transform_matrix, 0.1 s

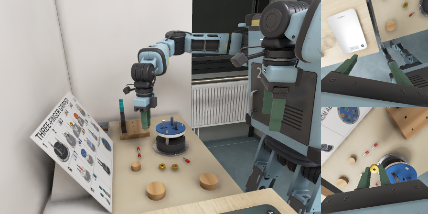R 505 -198 134, 1 0 -100, -55 -83 -1, 24. L 291 194 281, 0 0 -100, -57 -82 0, 94. Base. Camera 663 553 473, -26 -91 -33, -96 29 -4
right matrix: 0.832 -0.555 0.005 0.505 -0.555 -0.832 0.005 -0.198 0.002 -0.007 -1.000 0.134; gripper: 0.024
left matrix: 0.823 -0.568 0.002 0.291 -0.568 -0.823 0.001 0.194 0.001 -0.002 -1.000 0.281; gripper: 0.094
base: 0.000 0.000 0.000

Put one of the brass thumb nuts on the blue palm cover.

right matrix: 0.987 -0.160 0.000 0.487 -0.160 -0.987 0.001 -0.235 0.000 -0.001 -1.000 0.145; gripper: 0.017
left matrix: 0.823 -0.568 0.003 0.291 -0.568 -0.823 0.002 0.194 0.002 -0.003 -1.000 0.282
